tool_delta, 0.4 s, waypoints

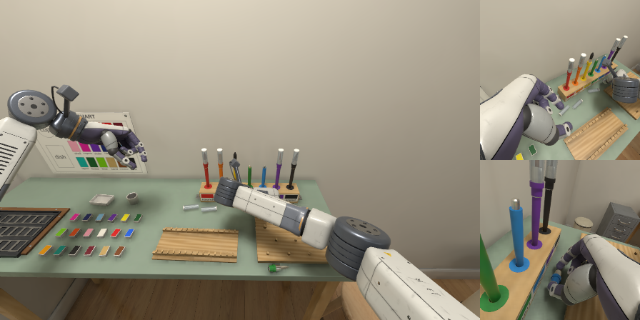R 103 525 527, 17 86 47, 98 -19 -2, 13, tips 16 27 124, 15 67 126, 6 43 74, -10 40 66, -21 40 59. L -273 296 449, 56 78 -26, -32 -9 -94, 13, tips 15 -27 124, 15 -66 126, 6 -43 74, -10 -40 66, -21 -39 60. Base. Camera 557, 0 55 84, 100 0 0

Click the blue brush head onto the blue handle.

R496498508496499501499t501499500i500500500m500501500r500500499l500500500 L500500500500500500501t500501500i500500500m500500500r500500500l500500500 B500500500
